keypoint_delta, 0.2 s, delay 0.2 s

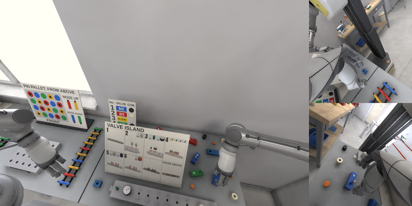R 326 680 215, 0 100 0, -46 0 -89, 73, tips 11 6 134, 26 95 136, 7 95 135, -11 43 71. L -417 567 201, 0 100 0, -85 0 53, 45, tips 14 -20 134, 26 -81 136, 6 -81 135, -11 -44 71. Base. Head 11 43. Camera 769, 0 69 73, 100 0 0

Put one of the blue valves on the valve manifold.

R501509500502499504498499497t500500500i500500500m500500500r500500500 L500500500t500501500i500500500m500499500r500500500 B500500500
